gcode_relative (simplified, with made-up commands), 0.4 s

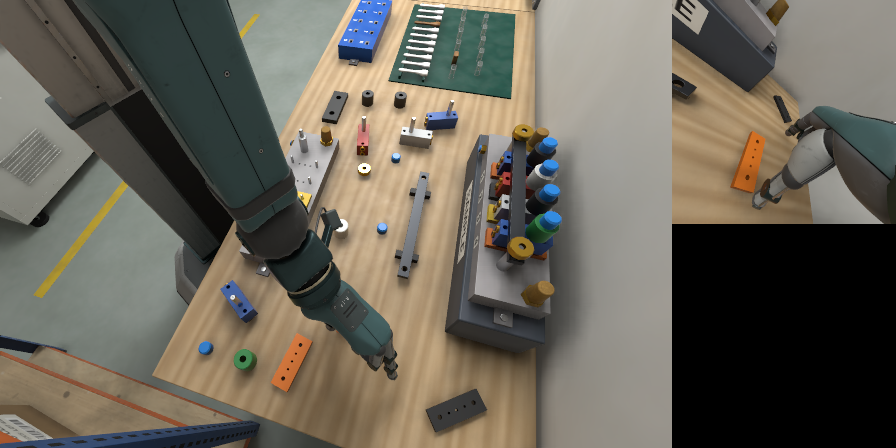R 634 -49 36, 11 -14 -98, 99 7 10, 65, tips 15 -8 124, 15 101 125, 6 43 74. Base. Camera 679 -115 524, -37 34 -86, 73 68 -5

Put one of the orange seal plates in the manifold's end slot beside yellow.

G91 G1 X-16.6 Y18.7 Z-1.0 A-7.2 B3.5 C10.8 S65.2
